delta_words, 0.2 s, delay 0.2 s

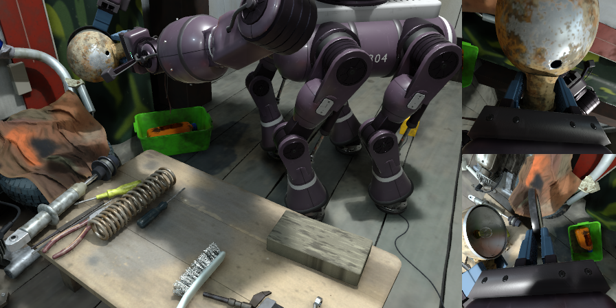R -347 304 1094, -44 88 -17, -24 7 97, 11. L -266 330 987, -65 14 75, -19 -98 1, 49. Camera 662, 0 55 84, 100 0 0

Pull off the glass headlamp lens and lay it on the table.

R away 2 tipaway 0 close 11 L away 1 tipleft 1 close 10
